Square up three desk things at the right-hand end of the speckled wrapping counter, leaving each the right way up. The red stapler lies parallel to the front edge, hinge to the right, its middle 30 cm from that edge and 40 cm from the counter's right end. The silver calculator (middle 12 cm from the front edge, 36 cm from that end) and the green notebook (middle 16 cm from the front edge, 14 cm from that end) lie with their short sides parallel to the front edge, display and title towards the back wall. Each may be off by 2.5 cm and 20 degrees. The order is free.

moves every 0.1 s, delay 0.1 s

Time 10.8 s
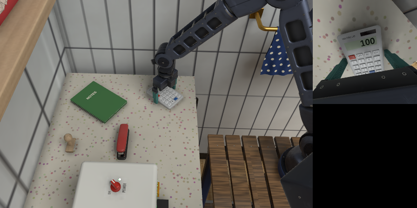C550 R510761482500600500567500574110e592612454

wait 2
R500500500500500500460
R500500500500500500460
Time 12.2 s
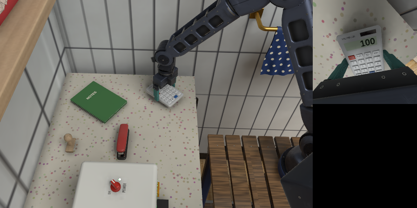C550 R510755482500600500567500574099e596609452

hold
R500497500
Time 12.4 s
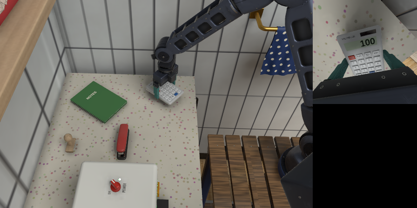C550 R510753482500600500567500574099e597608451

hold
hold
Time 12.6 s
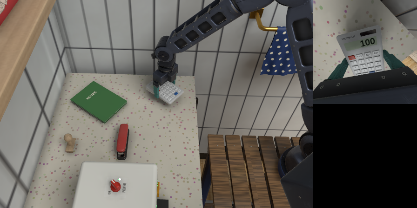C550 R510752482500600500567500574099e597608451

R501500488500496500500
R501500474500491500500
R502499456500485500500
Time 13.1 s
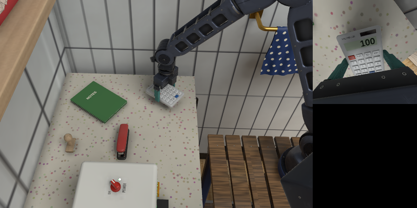C550 R511753473500600500559500581099e597606448

R503500432500477500500
R504500432500477500500
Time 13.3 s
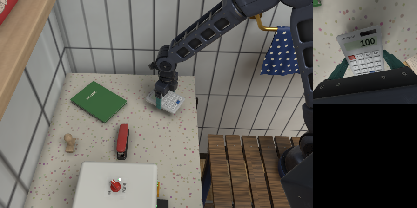C550 R511753463500600500549500587099e597604444

R504500431500477500500
R503501432500477500500
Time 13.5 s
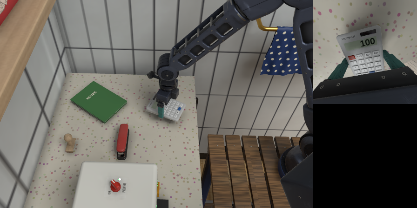C550 R512753451500600500536500593099e597602440

R503505434500477500500
R503512444500480500500
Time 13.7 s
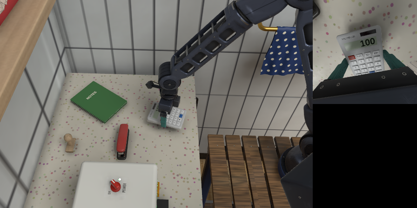C550 R512753440500600500524500597099e596601437

R502518456500483500500
R502521473499488500500
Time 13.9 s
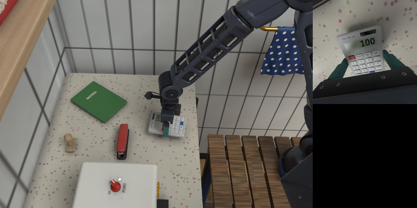C550 R513754433500600500515500599099e595601435

R501520486499493500511
R501514495
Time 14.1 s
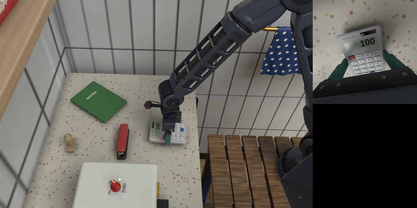C550 R513758427500600500506500600099e592602435

R500507498
hold
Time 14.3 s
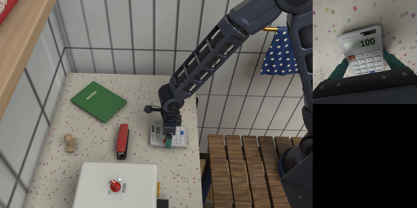C550 R513761426500600500504500600105e590604436

hold
hold
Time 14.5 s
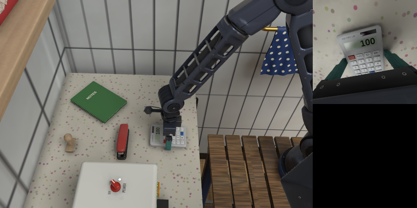C550 R513761426500600500504500600110e590604436

R500487500500500500492
R498472501500501500500
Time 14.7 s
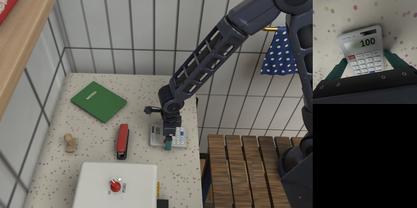C550 R513761426500600500504500600110e590604436

R490456506500504500500
R479450513500508500500
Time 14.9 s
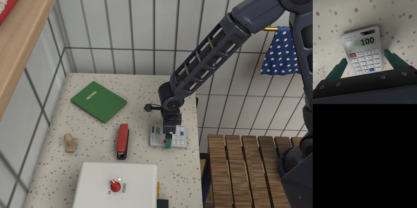C550 R512754426499600500505500600102e595601434

R464455522500511499500
R452465529500512499500e492507511
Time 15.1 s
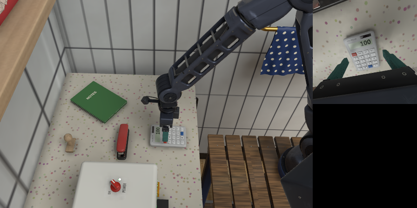C550 R509748428499600500509500600102e597600433

R443478534500512500500
R440486537500513500500
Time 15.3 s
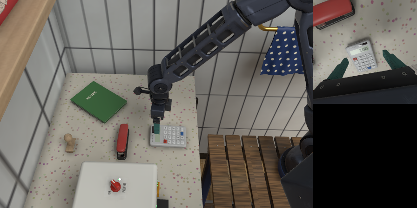C550 R499742434500600500518500598102e594602436

R438491538500513500500
R438494538500512500500
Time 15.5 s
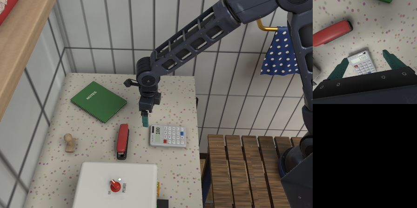C550 R491740439500600500523500597102e592604438

R438495538501512500500
R438495538501512500500
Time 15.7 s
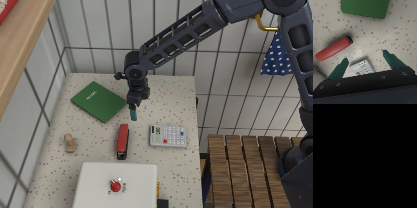C550 R481739445500600499530500595102e585608441

R438496538501513501500
R437499538500513501500
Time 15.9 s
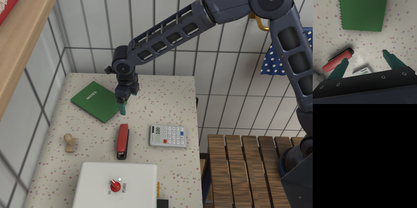C550 R470738451501600500537500593102e579614444

R438506538500512501500
R440515537500512500500
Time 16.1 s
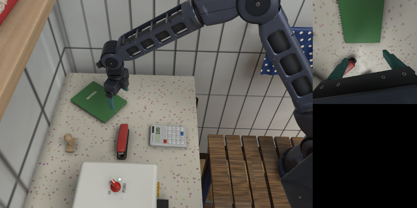C550 R457738459500600500545500589102e568623448

R445525534501512500500
R450534530501512501500
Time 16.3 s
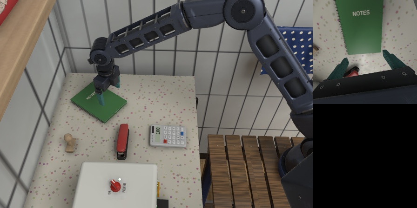C550 R448742465501600499551500586102e561631450

R461537523501510501500
R471534517500508501500
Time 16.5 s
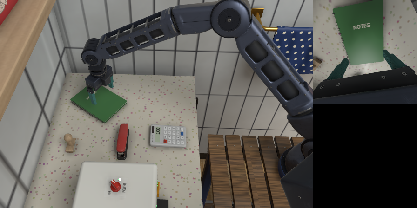C550 R442746469500600500555500583102e557635451

R483523510e484525507
hold
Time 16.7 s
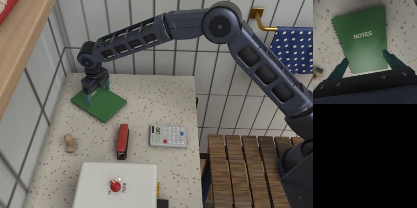C550 R437753472500600500559500580102e550644452

R497505502
hold
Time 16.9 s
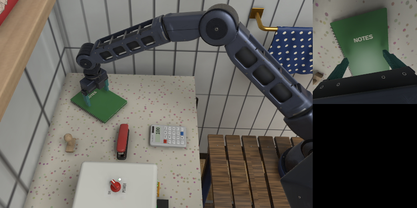C550 R436754472500600500560500580102e550645453

hold
hold
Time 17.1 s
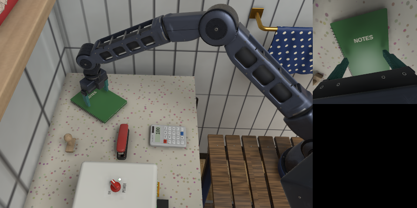C550 R436754472500600500560500580102e550645453

R500505500
R499510500
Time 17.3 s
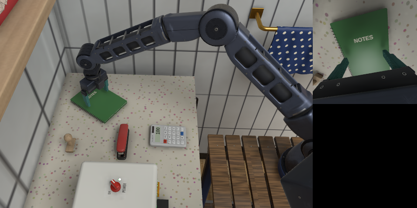C550 R436754472500600500560500580102e550645453

R499513500
R499513500
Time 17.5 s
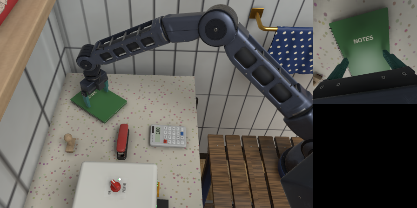C550 R436756472500600500560500580102e549646453

R500513500
R500513499
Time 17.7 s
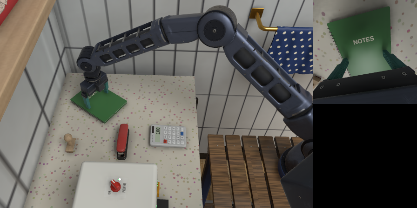C550 R436758472500600500560500580102e548647454

R500509499
hold
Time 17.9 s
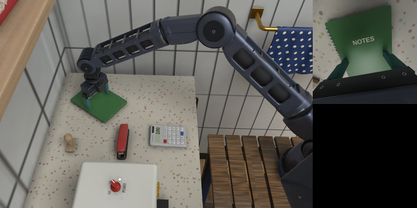C550 R436759472500600500560500580102e548648454

hold
R508508501500498500500
R517508502500496500500
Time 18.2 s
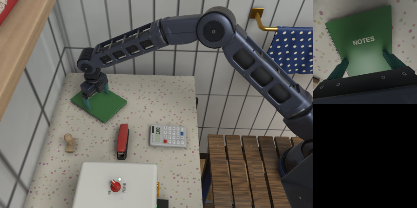C550 R436759472500600500560500580102e548647453

R529508504500493500500
R536508505500491500500
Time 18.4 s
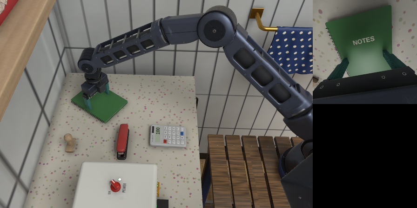C550 R439759472500600500558500582102e551645454

R541508505500490500500
R543508506500490499500
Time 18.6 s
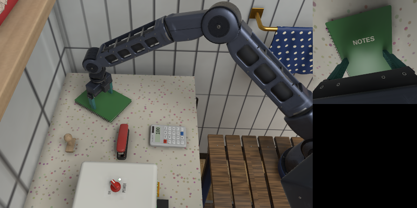C550 R444759473499600500553500584102e555641456

R544508506499489499500
R545508506499489499500
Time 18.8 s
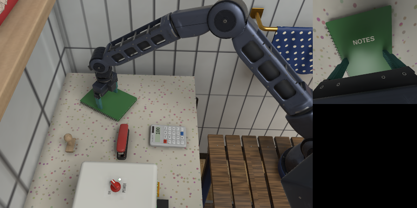C550 R450759474499600500549500587102e559637457

R545508506500489499500
R545508505500490499500e528483512
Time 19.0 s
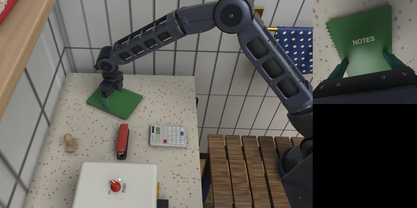C550 R457759475499600500543500590102e564634458

R544508506500490499500e528484512
R544508506500489499500
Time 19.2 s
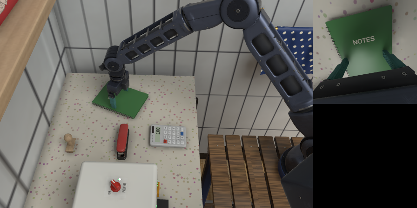C550 R464759476499600500538500593102e569631460

R544508506500489499500
R545508506500489499500
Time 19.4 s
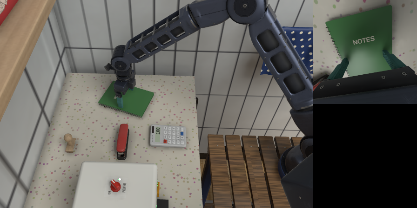C550 R469759476499600500534500594102e571629461

R545508506500489499500
R545508506500489499500
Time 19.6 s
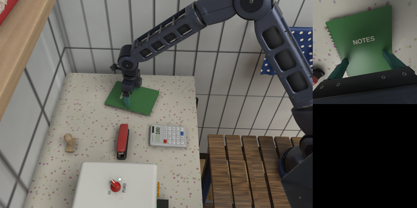C550 R477759478499600500526500596102e578625462

R545508506500489499500
R545508506500489499500
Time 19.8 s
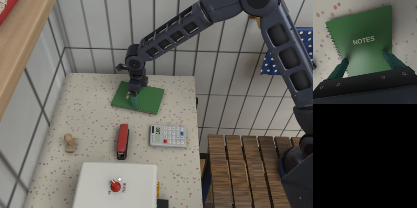C550 R484759478499600500521500598102e583622463

R544508505500490499500
R542508505500490499500
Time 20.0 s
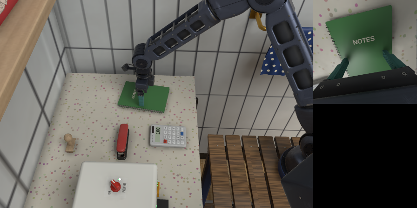C550 R489759479499600500516500599102e585621463

R537508505500491499500
R533508505500492499500
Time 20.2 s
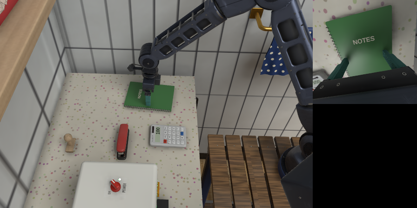C550 R497759480499600500509500600102e591618463

R527508504500494499500
R521508503500495499500
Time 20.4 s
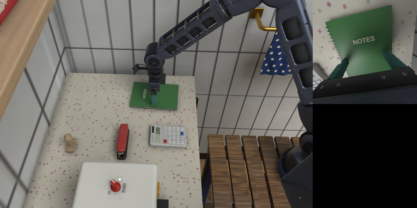C550 R501759481499600500505500600102e594617464

R514508502
R509508501
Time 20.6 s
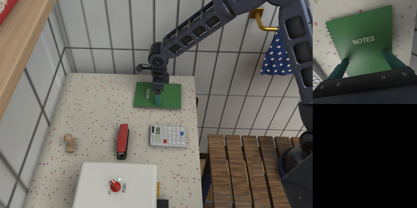C550 R504759481499600500503500600102e596616464

hold
hold
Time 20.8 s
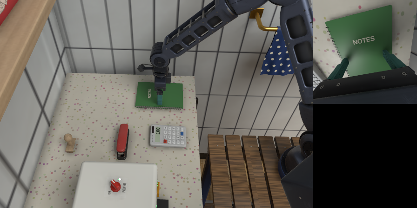C550 R505759481500600500502500600102e596616464

R504497500
R504484500500499500508
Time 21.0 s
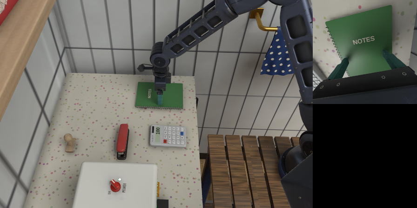C550 R505759481500600500502500600102e596616464

R504465499
R504448497
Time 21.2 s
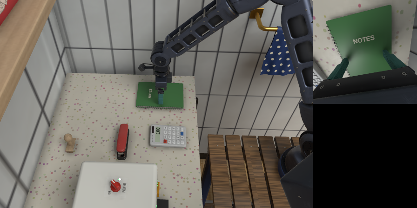C550 R506755481500600500502500600102e599614462

R508442494
R512442492
